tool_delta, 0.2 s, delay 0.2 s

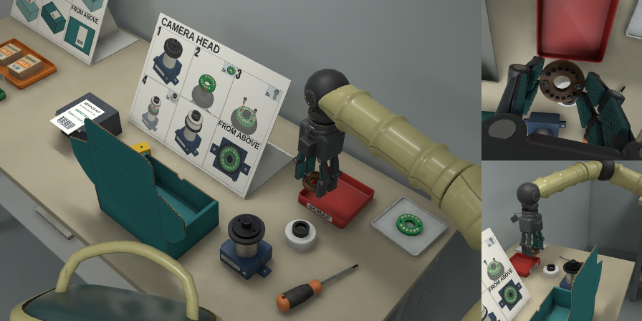R 167 927 897, 0 100 -1, 60 -1 -80, 56. Camera 1832, 0 70 72, 100 -1 0

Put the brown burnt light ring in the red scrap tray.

R571497536500501500490
